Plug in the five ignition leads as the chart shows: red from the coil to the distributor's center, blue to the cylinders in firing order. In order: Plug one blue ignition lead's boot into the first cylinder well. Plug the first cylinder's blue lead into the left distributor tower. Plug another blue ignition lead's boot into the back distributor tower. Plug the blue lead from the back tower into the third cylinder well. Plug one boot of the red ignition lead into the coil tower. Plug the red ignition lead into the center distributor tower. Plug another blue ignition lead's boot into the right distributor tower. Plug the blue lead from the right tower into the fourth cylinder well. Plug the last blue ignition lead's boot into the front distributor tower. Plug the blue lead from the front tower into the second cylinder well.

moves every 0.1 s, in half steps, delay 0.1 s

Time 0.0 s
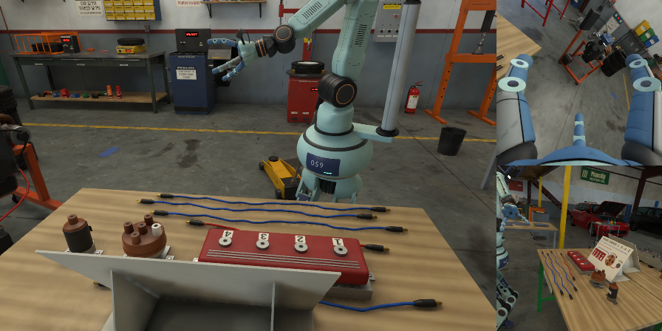C527 R473537533405532504499485599142t500418647i571541647m429541647e604473550

hold
B501499500
B505495500
B511490500
B517486500
B522482500
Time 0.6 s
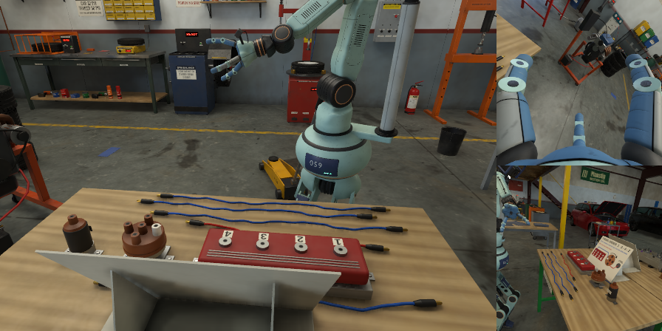C527 R471536532405532504499485599142t500418647i571541647m429541647e601474549

B526477500
B530473500
B534470500
B538468500
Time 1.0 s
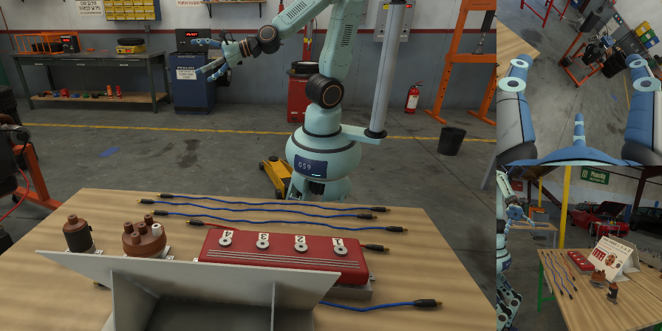C527 R457536528405532504499485599142t500418647i571541647m429541647e587473545

B540465499
B542464499
B542464500
B543462500
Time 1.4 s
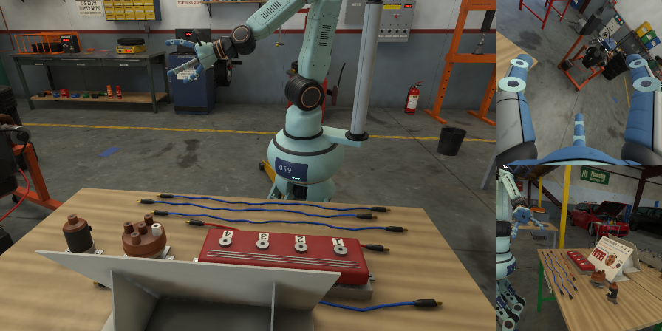C527 R434537521405532504499485599142t500418647i571541647m429541647e566473538

B543462500
B542464500
B540466500
B538467500
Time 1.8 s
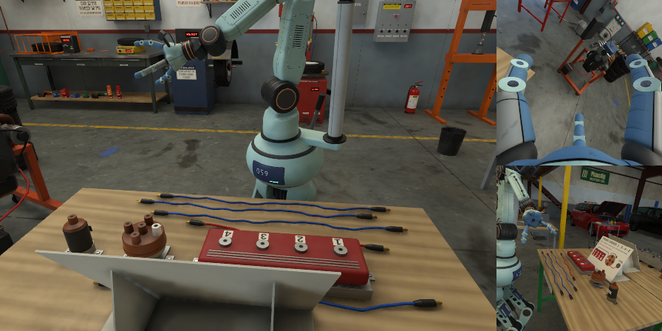C527 R410537514405532504499485599142t500418647i571541647m429541647e542473531

B535469500
B532472500
B528476500
B523480499
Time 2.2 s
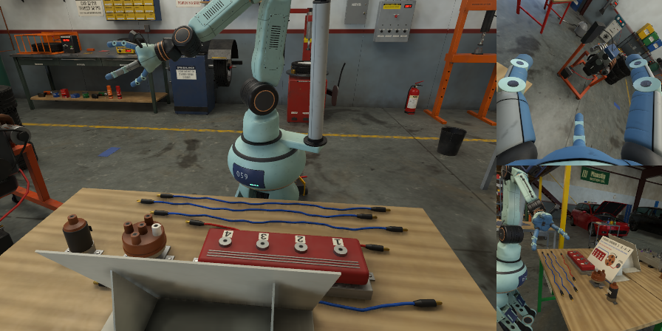C527 R390537508405532504499485599142t500418647i571541647m429541647e522473525

B518484499
B513489500
B508493501
hold
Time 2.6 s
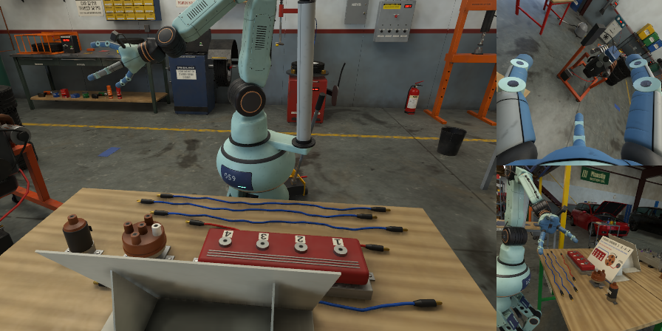C527 R380537505405532504499485599142t500418647i571541647m429541647e512473522

hold
Rt500502500i497498500m503498500
Rt500506501i492495502m508495502
Rt500526506i474485506m526485506
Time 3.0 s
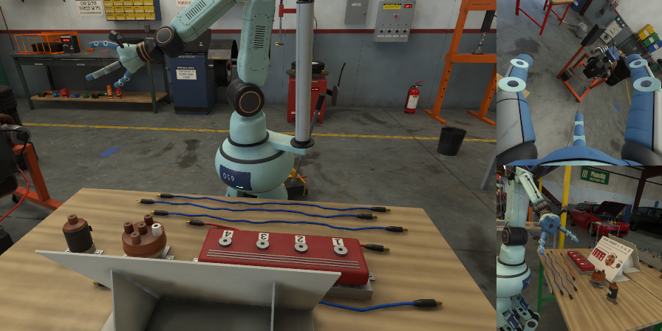C527 R380536505405532504499485599142t500419647i570540647m430540647e511474521

Rt500527506i473484505m527484505
Rt500523503i473484502m527484502
Rt500513499i473485498m527485498
Rt500510498i476487497m524487497
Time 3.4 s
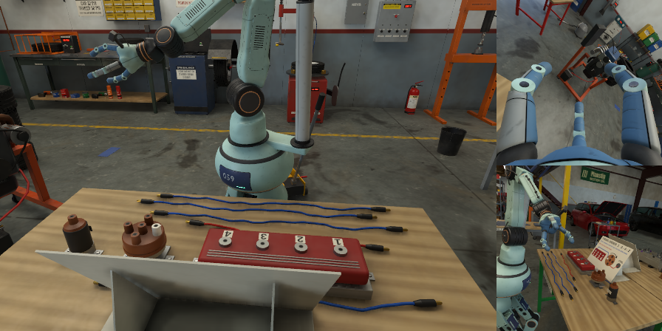C527 R379537505405532504499485599084t500447653i542524652m458524652e511473521

Rt500511497i479488497m521488497
Rt500513495i482490496m518490496
Ri488493497m512493497
hold
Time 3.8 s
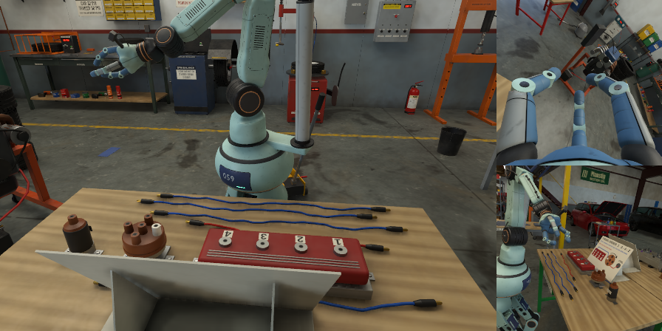C527 R379537505405532504499485599033t500462649i515509649m485509649e511473521

hold
R508504492502496499500
R519508483501492497500
R531514471502488495500
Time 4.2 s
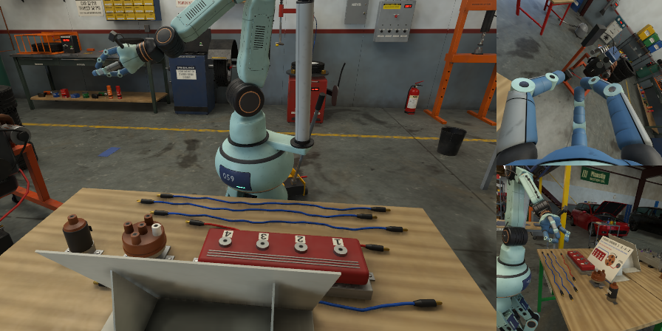C527 R380537504405532503498485599020t500467646i509505647m491505647e511474522

R541520459505482491500
R546526439506474489500
R550532422508466488500
R552534408509462485500
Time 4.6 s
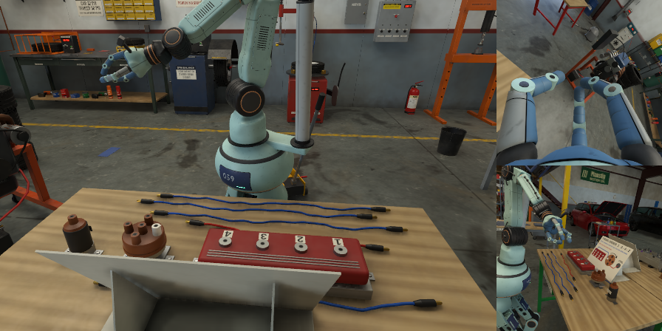C527 R388541495408538492484482597020t500467646i509505647m491505647e516474526

R556536400509460485500
R562536395509456485500
R570536394511454485500
R581534394512452486500
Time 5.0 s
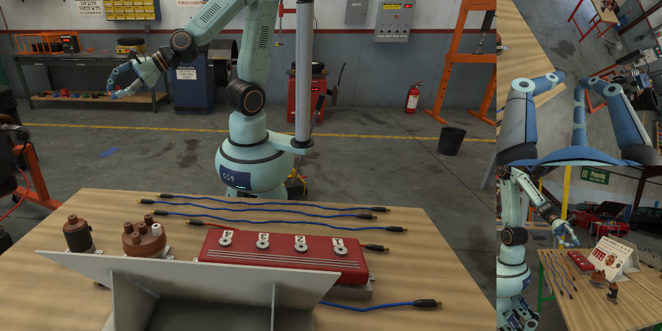C527 R401549473418548469455479587020t500466646i509505647m491505647e514474531

R592532394510448487500
R602530398510446487500
R614528404510446487500
R624526413511446489500
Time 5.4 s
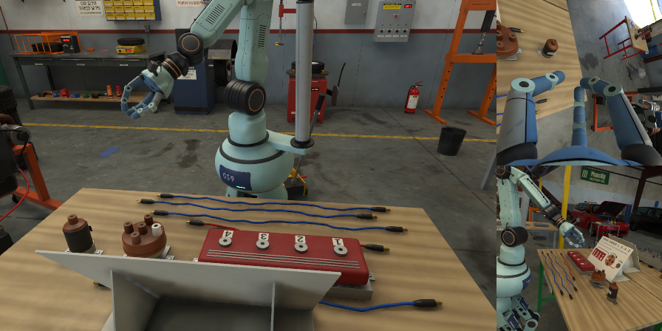C527 R420557451438558447425477563020t500466646i509505647m491505647e509474535

R631526420511444489500
R637524433511446489500
R643522442511444491500
R642522457511444491500
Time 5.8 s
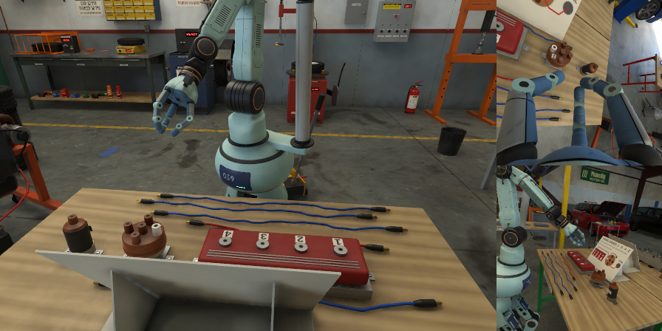C527 R448564434466566433406480527020t500466646i509505647m491505647e502473538

R640522467511446491500
R635518475512448493500
R631516481512448493500
R622514476510450493500
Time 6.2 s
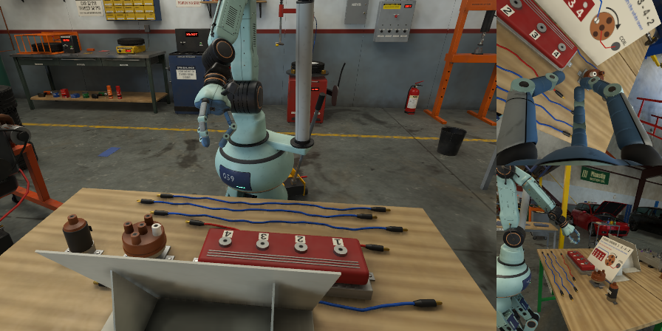C527 R478570426496573432402484488020t500466646i509505647m491505647e495473537

R618512465510450493500
R613510448508452494500
R609508434507454497500
R606508427507456497500
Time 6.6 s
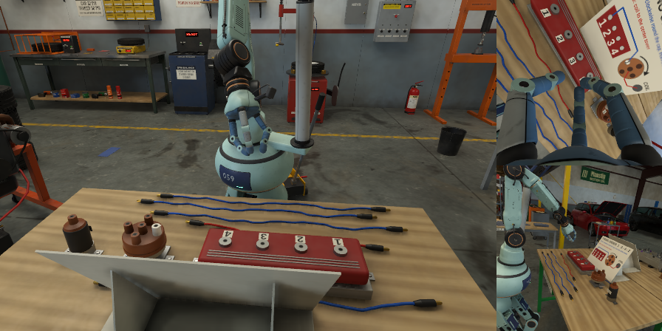C527 R504573419522578441413489453020t500466646i509505647m491505647e490473525

R605510425505458496500
R606518422503458497500
R601524427503462497500
R600534427503464497500
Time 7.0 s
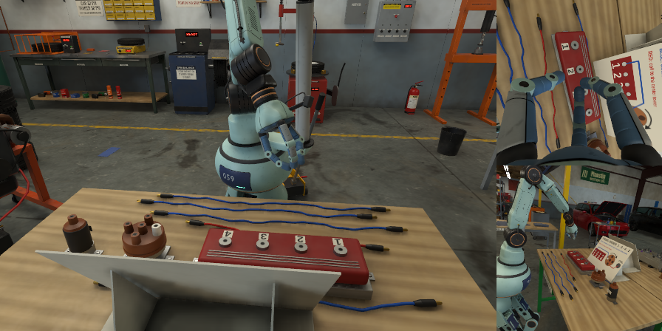C527 R527576404539580455432492427020t500466646i509505647m491505647e491476501

R598542430503464497500
R595554432503466497500
R593562432503468497500
R591568433501470497500
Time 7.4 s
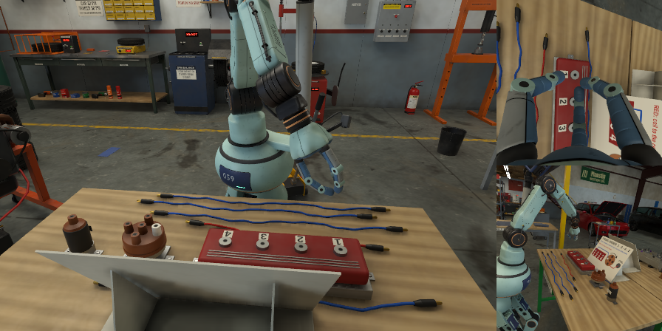C527 R548584389550581469453496412020t500466646i509505647m491505647e498486478

R588570437498470496500
R588572437497472497500
R590572436494472496500
R586572437491474495500
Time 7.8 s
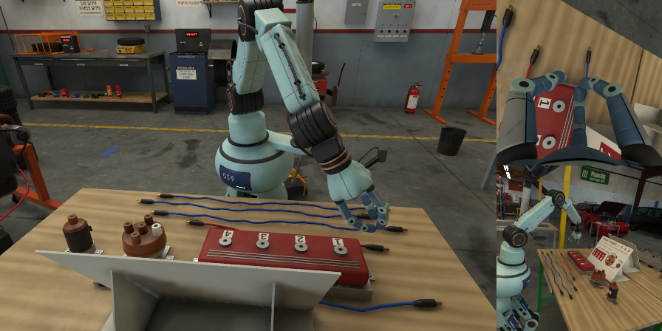C527 R568598376557580482474496404020t500466646i509505647m491505647e509504457

R579572440491476495500
R565568449491482495500
R552566458491486495500
R535560470492490497500
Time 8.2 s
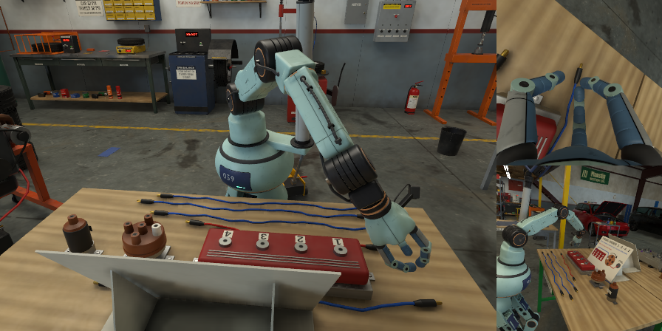C527 R585613364562578488491492401020t500466646i509505647m491505647e519526443

R519546479495496498500
R510532487
R503522492497500499500
R501512497
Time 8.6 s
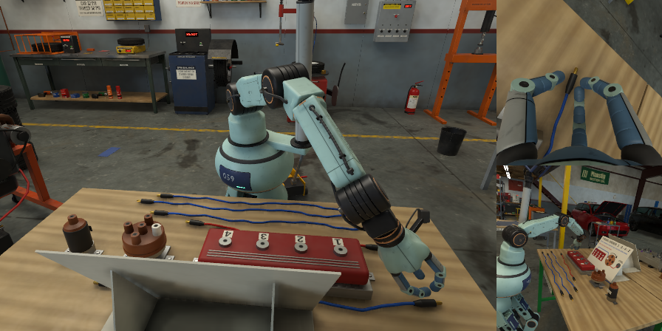C527 R591623359564576489496488401020t500466646i509505647m491505647e523540439

hold
hold
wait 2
R499500498
hold
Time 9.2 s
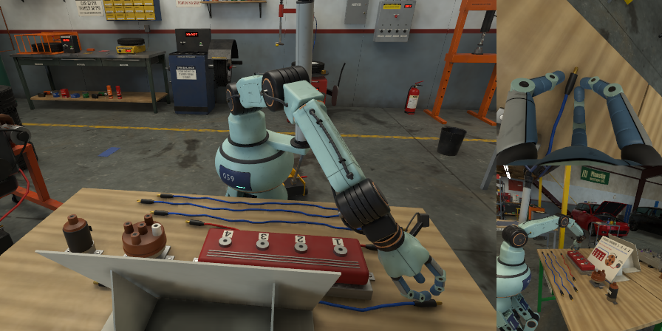C527 R591624358564576488496488401020t500466646i509505647m491505647e523541439

R497500499
hold
R500500500
hold
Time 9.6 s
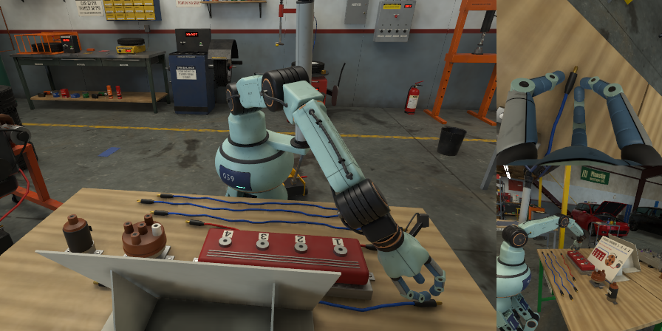C527 R591624358564576488496488401020t500466646i509505647m491505647e523541439

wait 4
R498506496500498500500
R497514493500496500500
R495526489502494499500
R497532488502492499500
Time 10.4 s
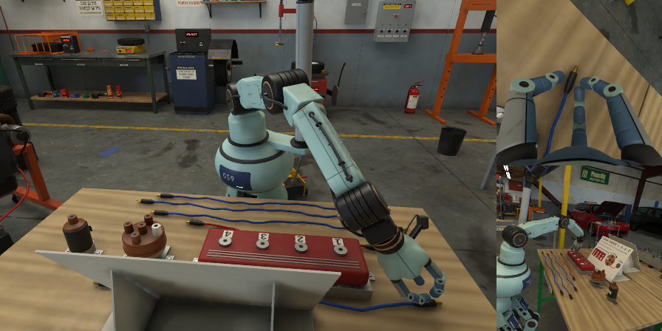C527 R591626357564576489498488401020t500466646i509505647m491505647e523544438

R499532492
R500524496499498498500
R501516497
R501510497
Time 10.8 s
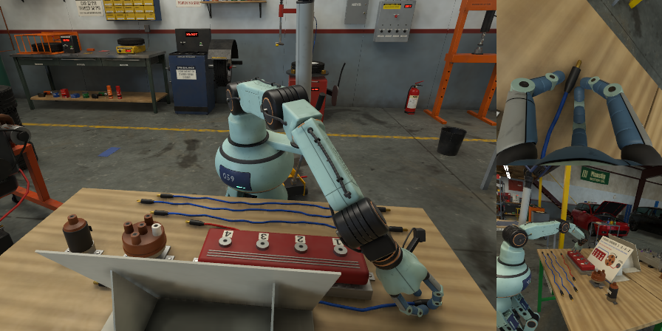C527 R590632356565576492502488401020t500466646i509505647m491505647e523553436

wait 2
Rm499500500
hold
Rt500500501m498500500
Rt500501501
Rm497500501
Rm498500501
Rt500506500i495497500m504498501
Rm504498500
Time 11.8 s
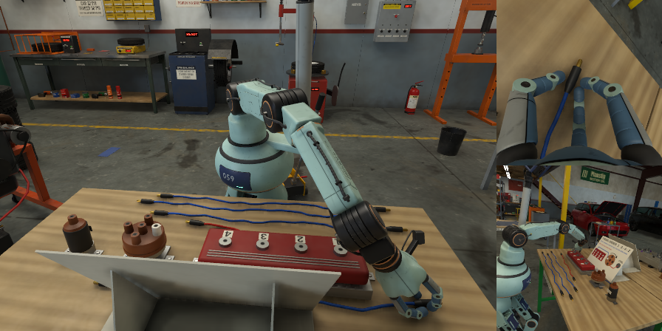C527 R590633355565575492502488401020t500467647i509505647m491505646e523554436

Rt500507500m505498500
R500502500t500506499m504498499
Rt500506499
Rt500505498i492496495m507496496
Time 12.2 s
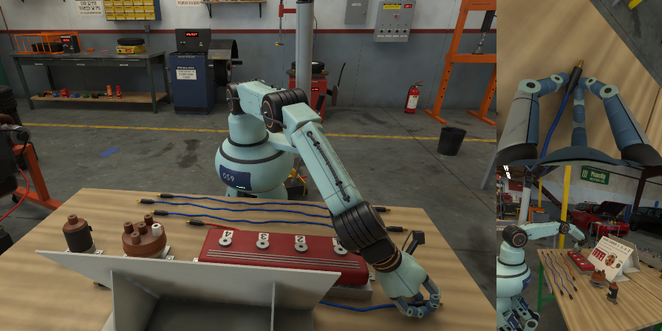C527 R590633355565575492502488401011t500474647i507503648m494503648e523554436

Rt500512495i482490488m517491489
Rt500516493i478488484m521488484
hold
R500502500
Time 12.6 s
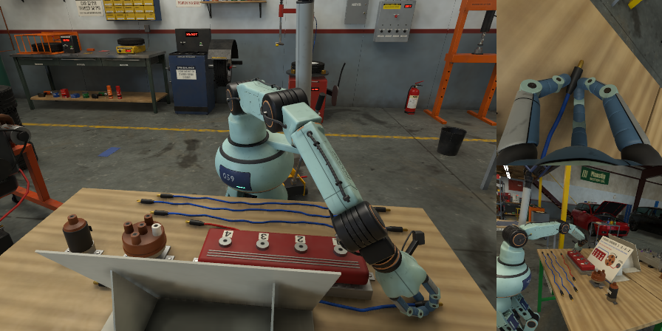C527 R590633355565575492501488401008t500477646i505502647m495503647e523554436

R500504500m520489485
R500506500
R500508500t500516493i476488483m522487483
Rt500518492i474486480m525486481
Rt500520490i472485477m527485478
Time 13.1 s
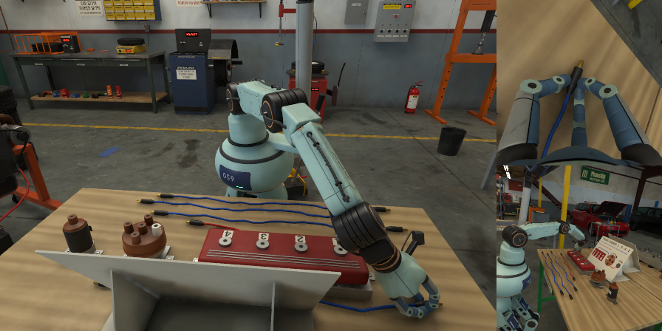C527 R590633355565575492501488401007t500477646i505502647m495503647e523554436

hold
hold
R500504500
R500498500
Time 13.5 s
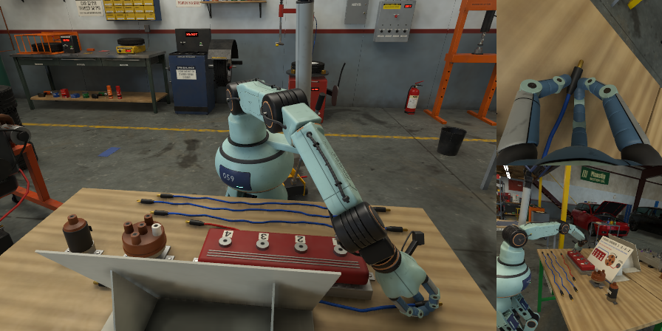C527 R590633355565575492501488401007t500478645i505502647m495503647e523554436

R500486500
R498470501499498503500t500517493i475487481m524486481
R492454506499498507500t500513495i479489485m520488486
R485442511497496514500
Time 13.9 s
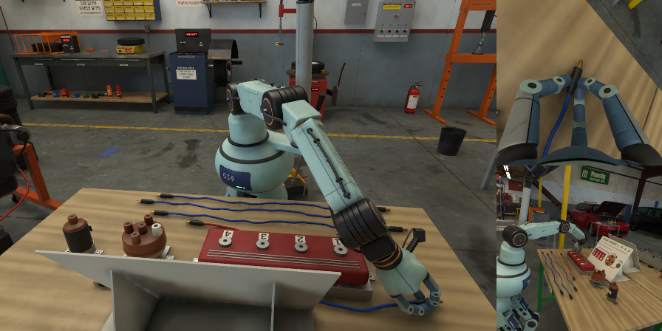C527 R590630356565576492502488401007t500478645i505502647m495503647e523552437

R474436520498492525500m520488485
R464432528495488535500t500515494i478489484m522488484
R453432537491486545500
R448436546486482554500t500517492i475487481m524487481
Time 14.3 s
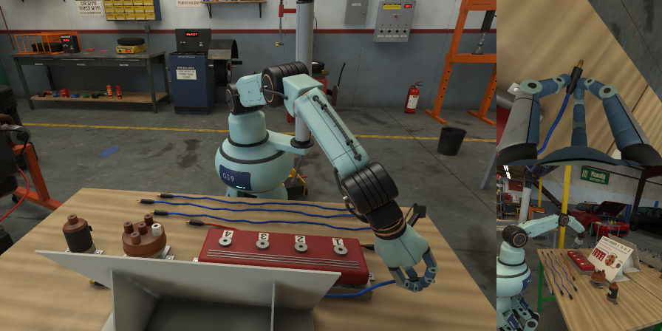C527 R584617360551586493509486401007t500477646i505501647m495503647e523536441

R449444550482480560500t500519491i473486479m526485479
R456452549480478561500t500520490i472485477m527485477
R465460545477474560500
R470466543474472561500
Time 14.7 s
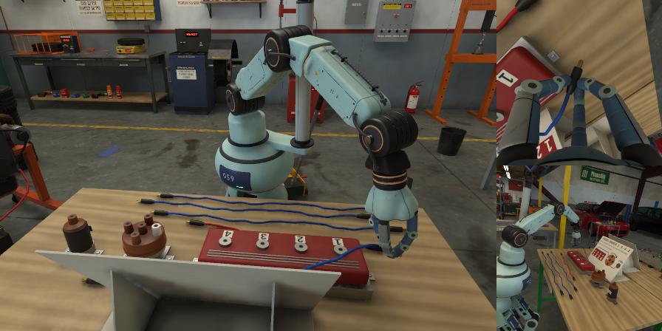C527 R572606370514598485530482406007t500477646i505501647m495503647e526517451

R477470542471470560500
R479472542470466558500
R480476541471462556500
R480478539472460551500
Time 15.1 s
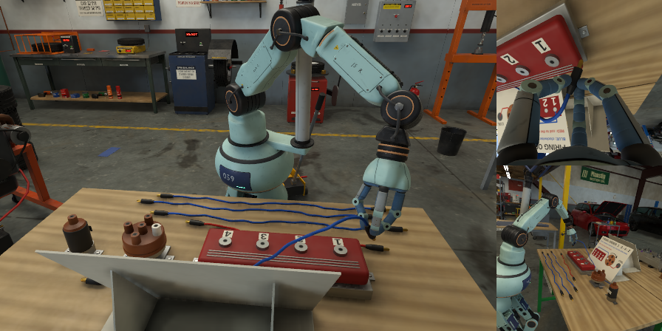C527 R565600379478591464558482420007t500478646i505502647m495503647e531506462

R479486533473462544500
R478496525478466535500
R479508511483472527500t500514494i478489484m521488484
R480516500488480518500i479489485m520488485
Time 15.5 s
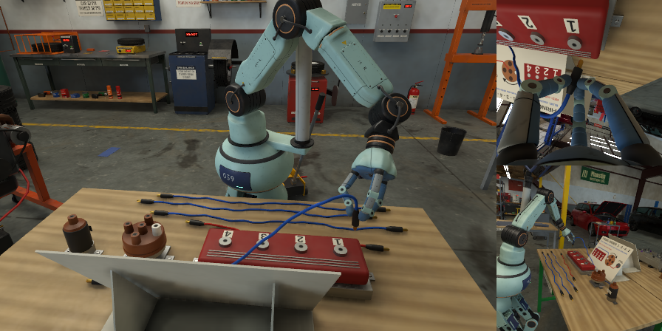C527 R559596385465571439581492443007t500478646i505502647m495503647e532499470

R485522489494488511500
R487524486
R490520487t500514494
R493514490
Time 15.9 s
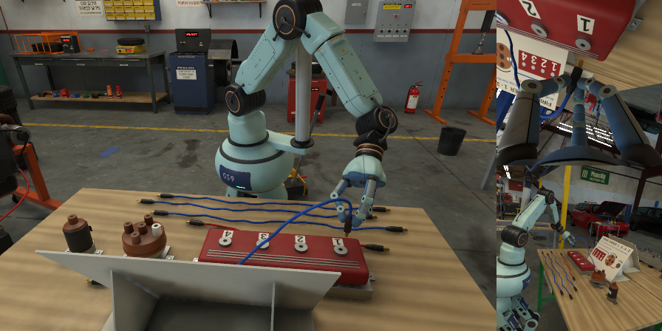C527 R556600383465564432587496451007t500477646i505502647m495503647e532501469

hold
R499502498
R500500500
hold
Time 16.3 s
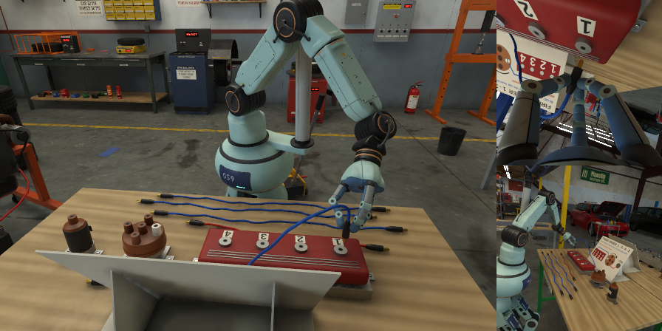C527 R555602382465564432587496451007t500477646i505501647m495503647e533502467

hold
R499504503498500501500
R497510503496500502500
R497516503494498502500
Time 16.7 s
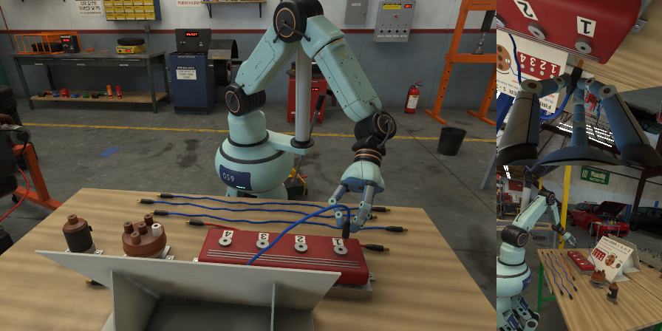C527 R555602382465564432587496451007t500477646i505501647m495503647e533502467

R496520506493498503500
R497518503494500502500
R499514503
R498512501
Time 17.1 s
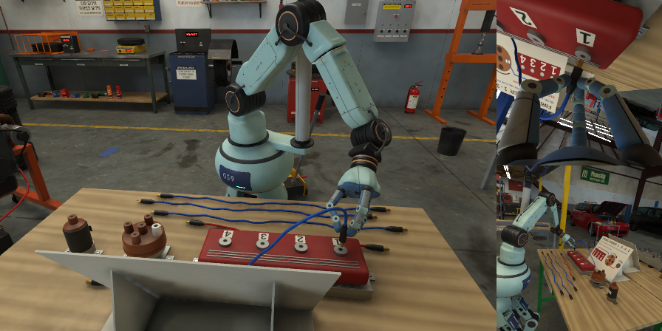C527 R554606382464560429588496452007t500477646i505501647m495503647e534504466

R498512501
R500510500
R500506500
R500504500
